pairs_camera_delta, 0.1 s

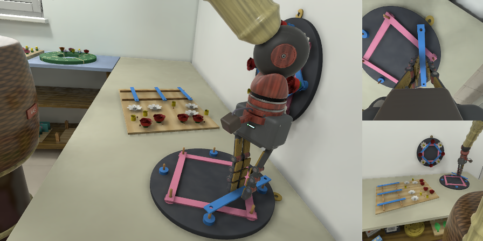R 131 140 477, -10 90 42, 57 40 -72, 17. Base. Camera 1161, 10 -90 -42

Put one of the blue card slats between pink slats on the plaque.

position x=+0 y=+5 z=+3 rotation rx=-0.1 ry=-0.3 rz=-0.6 grip=-5 | base forward=+0 left=+0 turn_left=+0.0
